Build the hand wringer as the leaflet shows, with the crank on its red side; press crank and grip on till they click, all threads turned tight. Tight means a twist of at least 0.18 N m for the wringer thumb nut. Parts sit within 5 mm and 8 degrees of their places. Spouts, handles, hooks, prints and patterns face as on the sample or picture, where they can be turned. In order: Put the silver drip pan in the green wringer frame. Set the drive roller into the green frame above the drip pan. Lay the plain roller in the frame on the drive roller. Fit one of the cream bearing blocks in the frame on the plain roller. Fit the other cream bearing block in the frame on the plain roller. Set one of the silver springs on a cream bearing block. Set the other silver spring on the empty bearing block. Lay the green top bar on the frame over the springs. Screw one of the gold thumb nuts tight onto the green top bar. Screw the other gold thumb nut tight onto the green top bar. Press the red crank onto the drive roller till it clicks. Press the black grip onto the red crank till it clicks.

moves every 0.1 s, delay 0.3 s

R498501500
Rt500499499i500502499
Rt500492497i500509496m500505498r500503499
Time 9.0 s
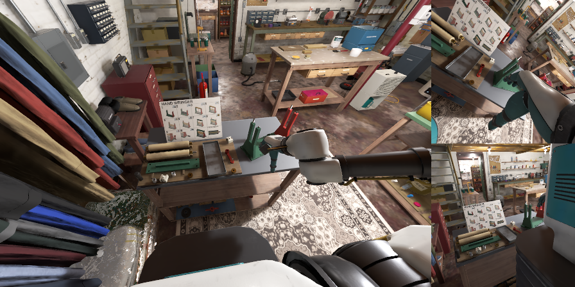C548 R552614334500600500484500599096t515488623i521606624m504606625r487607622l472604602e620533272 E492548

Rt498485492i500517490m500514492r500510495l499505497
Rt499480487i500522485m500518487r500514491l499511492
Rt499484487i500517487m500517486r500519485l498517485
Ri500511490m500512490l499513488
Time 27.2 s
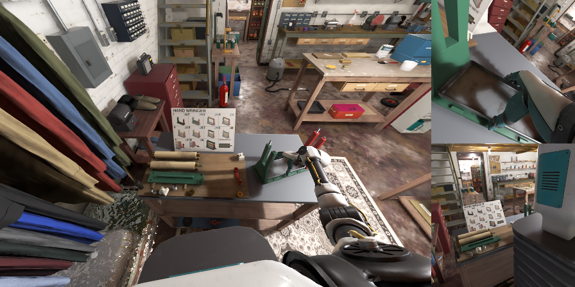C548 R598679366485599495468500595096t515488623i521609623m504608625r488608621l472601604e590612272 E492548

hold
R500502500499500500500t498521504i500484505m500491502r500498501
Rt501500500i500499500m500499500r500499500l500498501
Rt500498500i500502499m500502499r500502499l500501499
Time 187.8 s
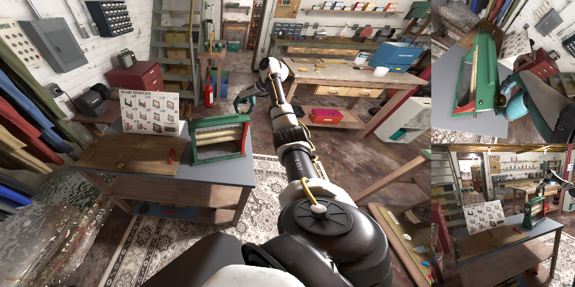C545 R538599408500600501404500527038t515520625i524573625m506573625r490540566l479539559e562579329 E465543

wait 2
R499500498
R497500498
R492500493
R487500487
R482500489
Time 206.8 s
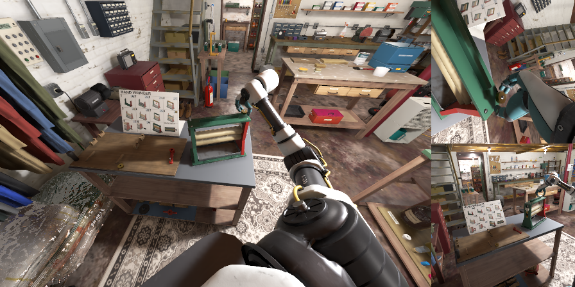C545 R539599407523596518438500578037t515521624i523573625m507573625r490540566l478539559e574592318 E465543

R500500499
Rt500502500i500498500m500499500
Rt501511497i499496499m499496498r500500499l501500499
Rt503528489i498488495m499488494r500500497l501500498
Rt505541480i497480492m499480491l501500497
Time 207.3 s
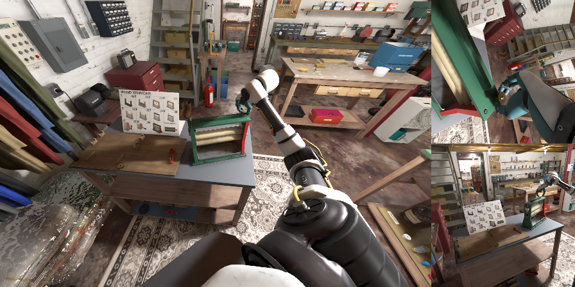C545 R539599407523596518438500578024t515527624i524566626m507567626r490540566l478539559e574592318 E465543

R500500499i497480492r500500497
Rt504540480i497478492m499480491r500500497l500500498
Rr500500497l500500498
Rr500500497l500501498
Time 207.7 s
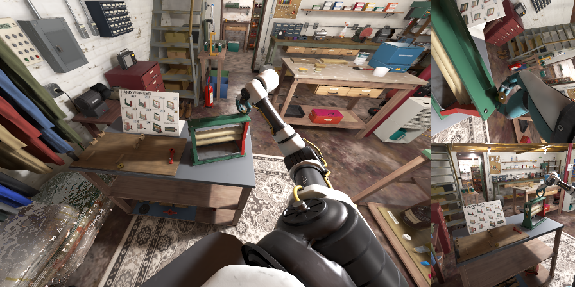C545 R539599407523596518438500578021t516530623i523566625m506566624r490540563l479539557e574592318 E465543

hold
Rr500501497l500501498
R500499499501504500500
R499499500501511500500
R499500500501516499500r500501499l500501498
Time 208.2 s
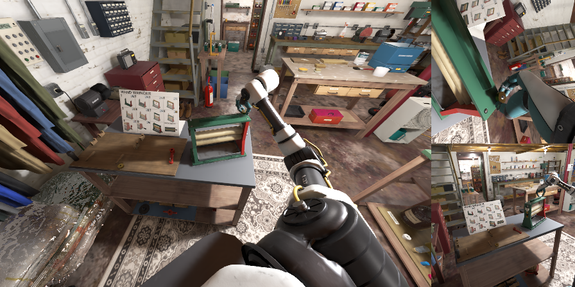C545 R539599407523596518438500578020t516530624i522566625m505565624r490540559l479540554e574592318 E465543

R500499500500518499500
R500499500500519499500
R501499501500519500500r499501499
R502499501501519500500
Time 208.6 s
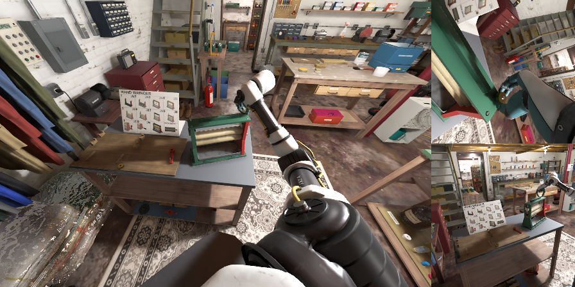C545 R539599407525596515450500587020t512530623i523565625m505565624r490541557l478541551e570594319 E465543

R502499500500519499500t511540480i498482493r499501499
R502499500500520499500
R503498500500520499500t514538482i498485495m500482492r500501500
R503498499500517499500t516537483
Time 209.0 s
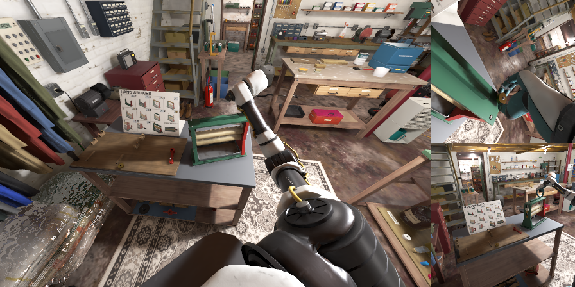C545 R539599407527596508472500596019t507530623i523563624m506565624r490542556l478542551e560598320 E465543

R503498499t517536484i497488496m499483493
Rt518534485i497489496
Rt519532487i497490497m497484494
Rt519531487i497491497m498485494
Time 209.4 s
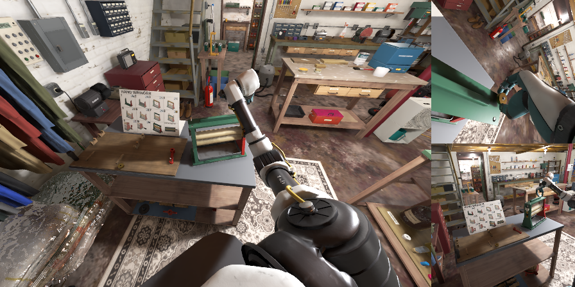C545 R539599407528596502494500600018t505530623i525561624m508566624r490543556l478542551e551600321 E465543

Rt520531487
Rt520530488m499486494
Rt515523492i498493498m499489496
Rt505508498i499497499m499496499
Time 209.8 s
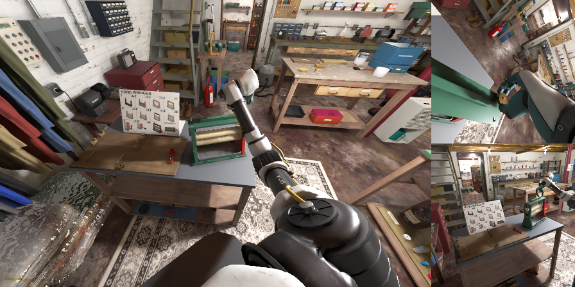C545 R539599407528596502494500600019t506529623i525562624m507565624r490543556l478542551e550600322 E465543

Rt499499500i500501500m500501500
Rt499497500i500503500m500503500
Rt500496500i500505501m500505500
Rt504490500i499511501m500509500r500498503l500498504
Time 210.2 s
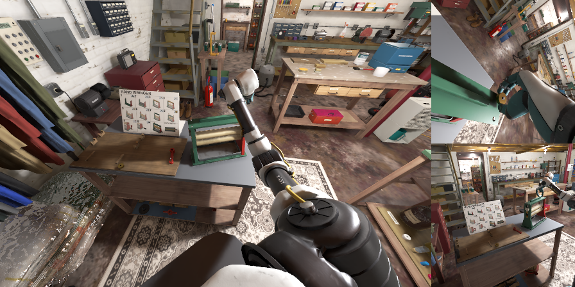C545 R539599407528596502494500600020t508529623i525562624m507566625r490543556l478542551e549600322 E465543

R500500498500501499500t506493501i498511501m500505501r500497504l500499503
Rt506497501i498506501m500501501r500500505l501498506
Rt504501500i499500500m500498500r500500503l501500503
Rt503501500i500497500r500500502l500500503
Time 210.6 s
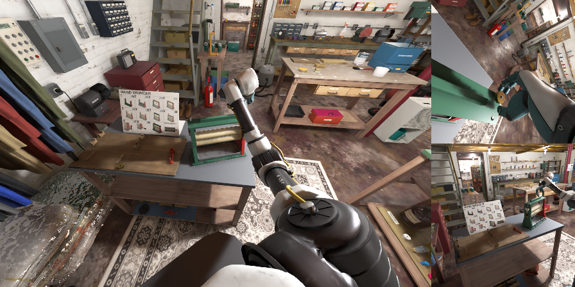C545 R539599407529596501496500600036t509521624i525571625m507574625r490542558l478540553e549600322 E465543

Rt502501500r500500502l500500502
Ri500499500r500500502
Rr500500502
Rr500500502l501500501
hold
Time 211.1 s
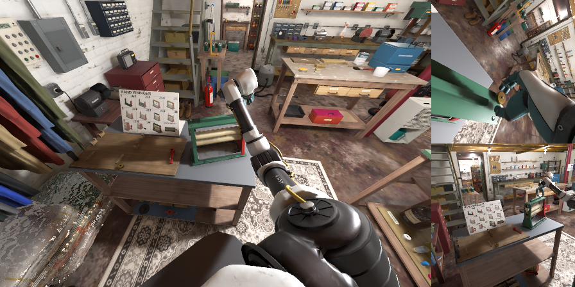C545 R539599407530596501496500600037t515520624i524573625m507573625r490541563l478540558e548600322 E465543

Rr500500501
Rt500499500i500501500m500501500r500499501l500499501
hold
R500495498
R500486499
R494477498501498501500
R482473498504495503500
R467473497505490504500
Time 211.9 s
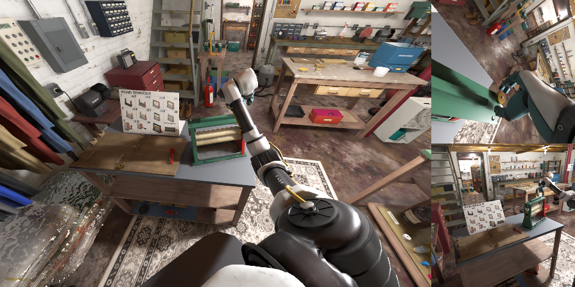C545 R539598407530596501496500600038t515520624i524574625m507573625r490540566l478539560e548599322 E465543

R454476497504487505500
R444483497501484505500
R441490497497483505500
R440496496494483504500
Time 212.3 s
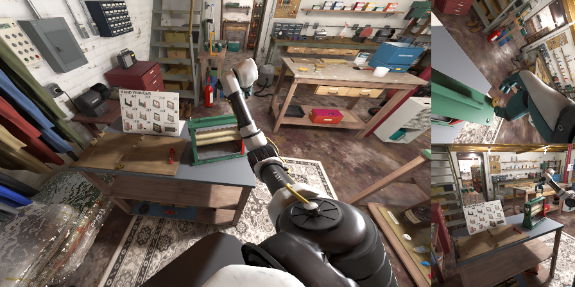C545 R535590407527596505492497600039t515520624i524574625m507574625r490540566l478539560e543597325 E465543

R440499494492483504500
R440501492491483504500
R441501490491483504500
R441501488491483505500
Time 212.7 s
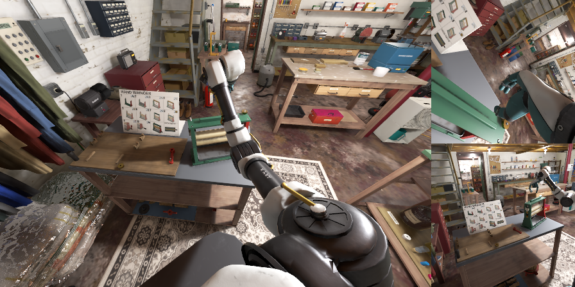C545 R513584407519598509471497596039t515520624i524574625m507574625r490540566l478539560e526593327 E465543

R442502486491483507500
R443505483491484508500
R445509480492486510500
R450517477494487510500
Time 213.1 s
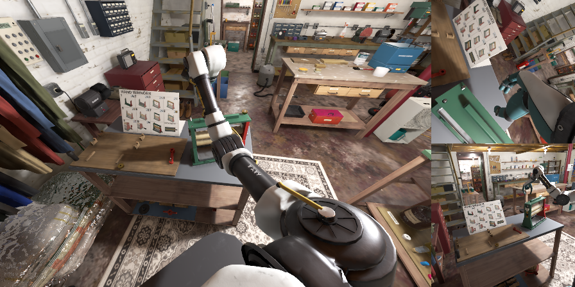C545 R486584403512599499447507584039t515520624i524574625m507574625r490540566l478539560e511586326 E465543

R457527475496488508500
R465538474498488503500
R472547474501486498500
R478552474503485494500
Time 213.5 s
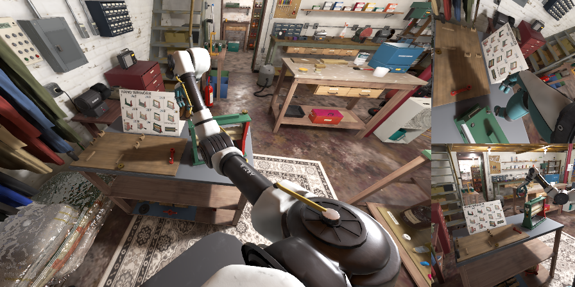C545 R464588395501599490429508570039t515520624i524574625m507574625r490540566l478539560e503584324 E465543

R481555474503483493500
R483554474502482494500
R485554474501481495500
R487553474501481495500
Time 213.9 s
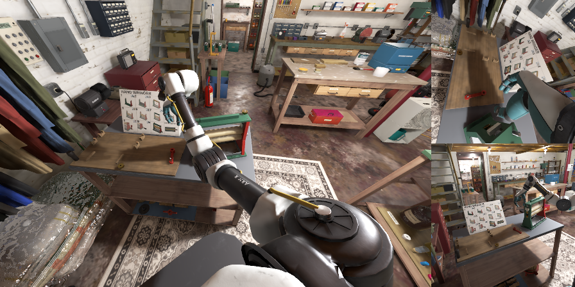C545 R453602386503599489419509558039t515520624i524574625m507574625r490540566l478539560e499594315 E465543

R488550474500481496500
R490542477500484497500
R492531482500489499500
R496518489500494500500
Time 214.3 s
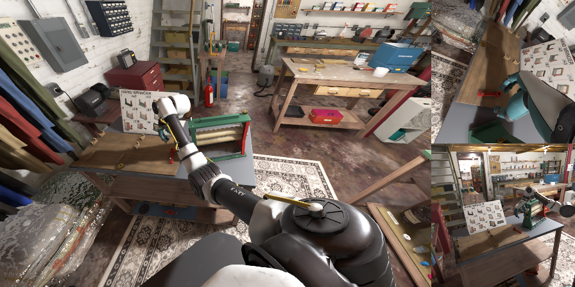C545 R447626375514599494407515533039t515520624i524574625m507574625r490540566l478539560e496603306 E465543

R498508495500497500500
hold
hold
hold
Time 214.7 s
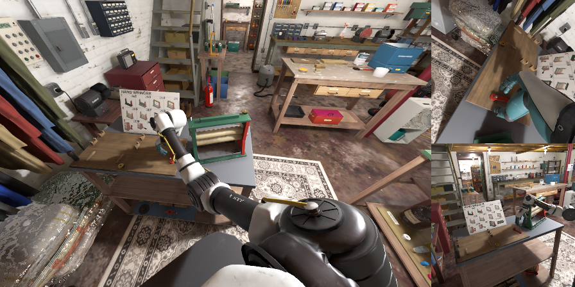C545 R444639369518598497403518518039t515520624i524574625m507574625r490540566l478539560e495607301 E465543

hold
B503506500
B508517500
B514529499
B519539499
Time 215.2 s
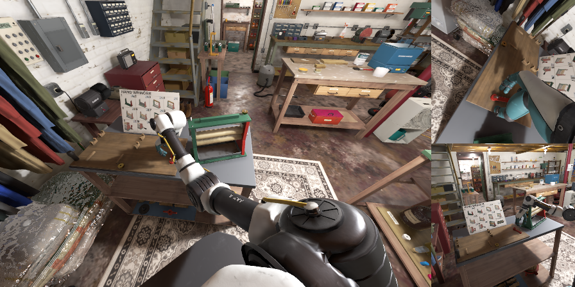C545 R444640368518598497403518516039t515520624i524574625m507574625r490540566l478539560e495607301 E465543

B522548499
B525553499
B527556499
B527556499
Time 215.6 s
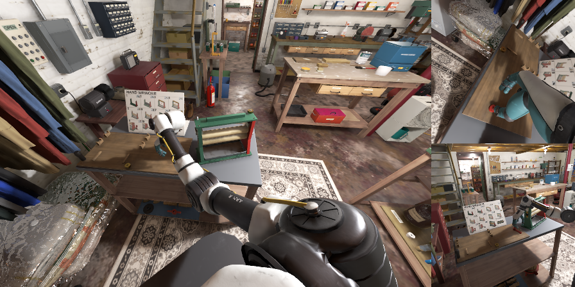C545 R442640368517598497403518516039t515520624i524574625m507574625r490540566l478539560e493606301 E465543

B525554499
B522548499
B520542499
B515532499
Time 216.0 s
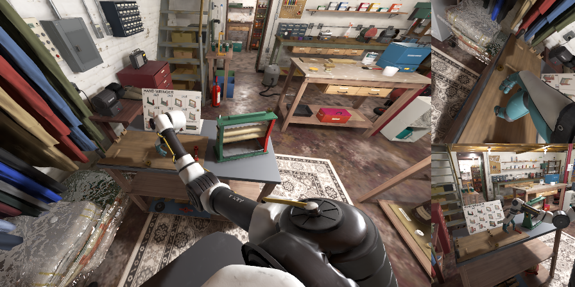C545 R443640368518598497403518516039t515520624i524574625m507574625r490540566l478539560e491607301 E465543

B510521499
B505510500
R503500500
hold
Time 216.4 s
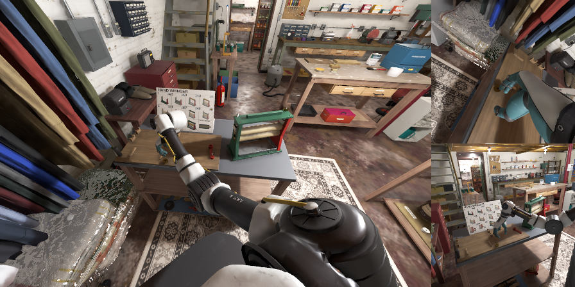C545 R445640369518598497403518516039t515520624i524574625m507574625r490540566l478539560e497607302 E465543

hold
hold
hold
hold
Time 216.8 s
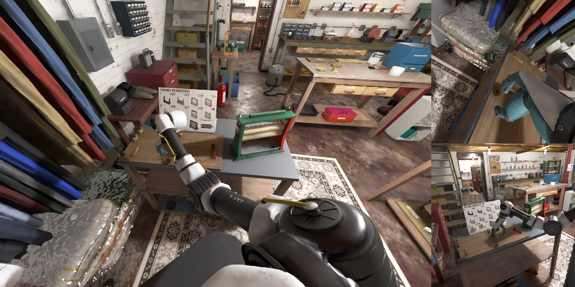C545 R444640368518598497403518517039t515520624i524574625m507574625r490540566l478539560e495607301 E465543

hold
hold
R497506501501499503500
R493513503501497506500
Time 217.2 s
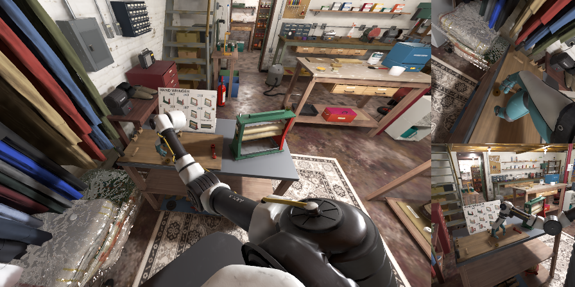C545 R444640368518598497403518516039t515520624i524574625m507574625r490540566l478539560e495607301 E465543

R489522505501495509500
R488526507502494511500
R489524506502495510500
R492518504501497508500
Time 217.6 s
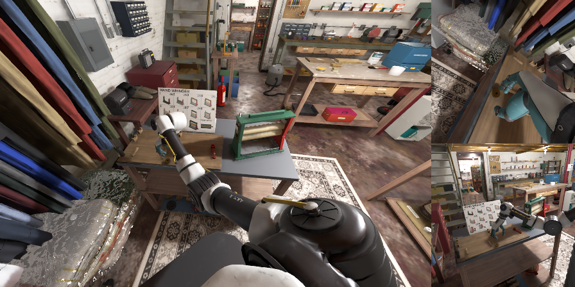C545 R442642369514599498402514515039t515520624i524574625m507574625r490540566l478539560e496607302 E465543

R495509502
hold
hold
hold
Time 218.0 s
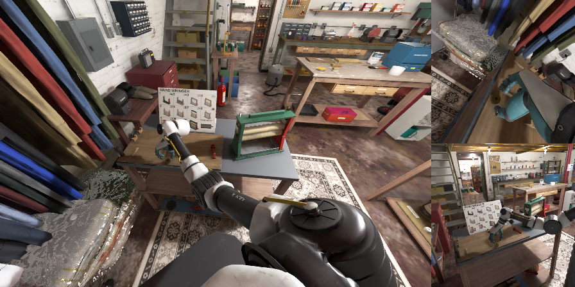C545 R437651372501600500400502508039t515520624i524574625m507574625r490540566l478539560e498607303 E465543

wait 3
R500506498501499500500
R499512498
R499516498
R499514499
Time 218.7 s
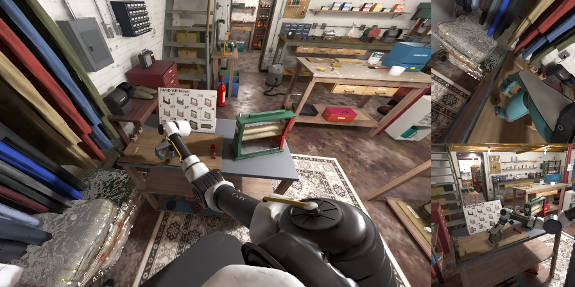C545 R437652372500600500400500508039t515520624i524574625m507574625r490540566l478539560e499607304 E465543

R500512499
R500509500
R500505499
R500502499
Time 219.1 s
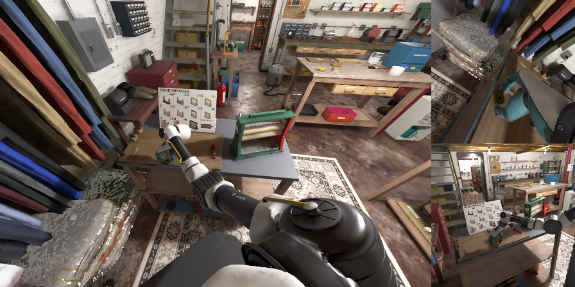C545 R437657372500600500400500507039t515520624i524574625m507574625r490540566l478539560e499607303 E465543

hold
hold
hold
Rt500505500i500495500m500495500
hold
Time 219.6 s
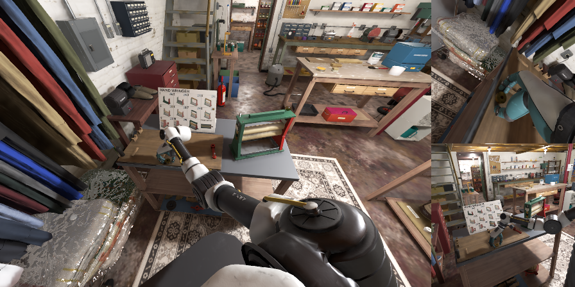C545 R437659372500600500400500507039t515520624i524574625m507574625r490540566l478539560e499607304 E465543

Ri500495500m500495500
Rt500504500i500495500m500495500
Ri500495500m500495500
Rt500504500
Rt501507499i499496499m500497499
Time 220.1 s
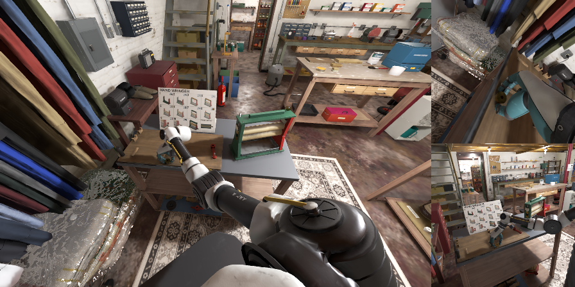C545 R437659372500600500400500507028t515525624i524568625m507568625r490540566l478539560e499607304 E465543

Rt503524492i498489496m499490495r500500498l501501498
Rt504537484i497482493m499483492r500500497
Rt504533486i498484494m499485493r500500497l501501497
R500498499t503531487i498483494m499484493r500500497
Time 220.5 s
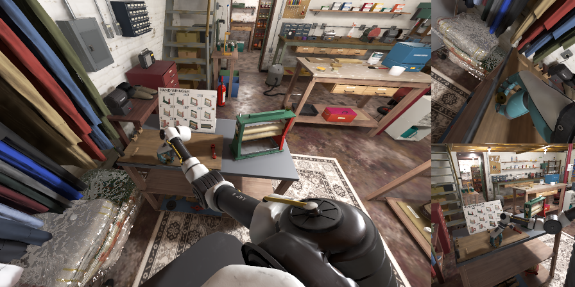C545 R437659372500600500400500507024t515526624i524565625m507565625r490540566l478539560e499607304 E465543

R500495499t503529489m499485494r500500497l501500498
R500489499t503525491i497486495m500488495r500500497l500500498
R500482499t503521493i497488496m500490496r500500497l500500498
R499479499t503516495i498490497m500492497l500500498
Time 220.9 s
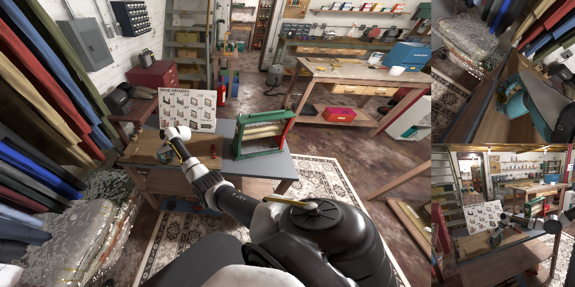C545 R437659372500600500400500507020t514529624i525564625m505565625r490540562l479540556e499607303 E465543

R499480499t502514496i499492498m500493498r500501497l500501498
R499485499t502513496l500501498
Rt502513497m500494498l500501498
Rt502514497m500493498r500501499
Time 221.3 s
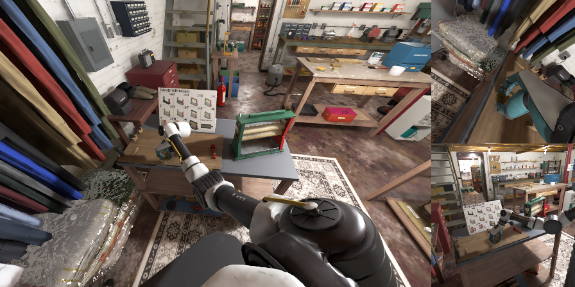C545 R437653372500600501400500507021t514528624i524564625m506565625r490540559l479540554e499607303 E465543

Rt502518495i498490497m500491497l500501499
Rr499501499
Rt502517495m500492497r499501499
Rt502516495i498491497m500493497
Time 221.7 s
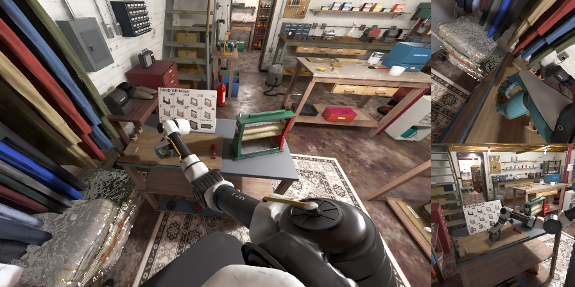C545 R437649372500600500400500507022t515528624i524564625m506565625r490541557l478541552e498607304 E465543

Rt502515496i499492498r500501500
hold
R501499499t502516495
R506495502
R513489506500501501500t501515496
R522480512499502501500
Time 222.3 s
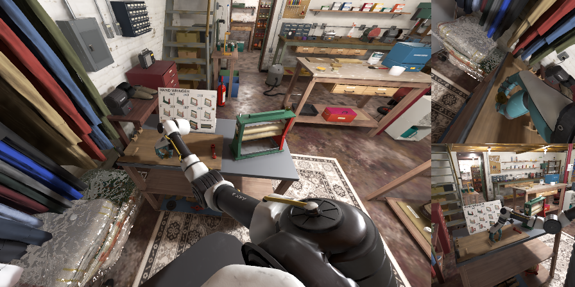C545 R437649372500600500400500507022t515528624i524564625m506564625r490543556l478542551e498607304 E465543

R529473517499503500500t502516495i498491497
R535468521499503500500
R538466522499503500500
R540465521499503500500t502518495i498491497m500492497
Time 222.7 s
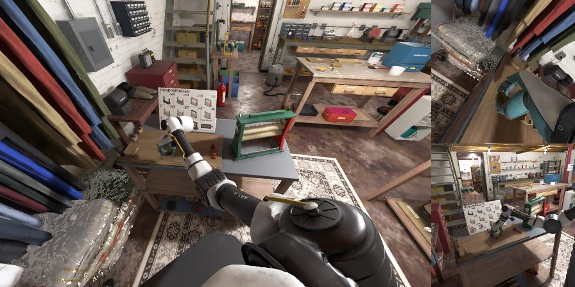C545 R442645375499600500400499509022t514528624i524564625m506565625r490543556l478542551e502607306 E465543

R540466519499503500500t503520494i498489497m500490496
R541468518500503500500t503522493
R542468517500503500500
R544469516500503500500t503521493
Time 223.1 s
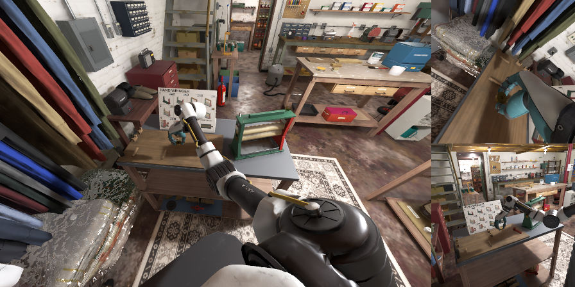C545 R456632384499600499401499513022t514528624i524564625m506565625r490543556l478542551e510604314 E465543

R546470514500503500500t502519494m500491496
R547472513500503500500
R547471512500503501500t502518495i498490497m499491497
R547472511t502517495i498491497m499492497
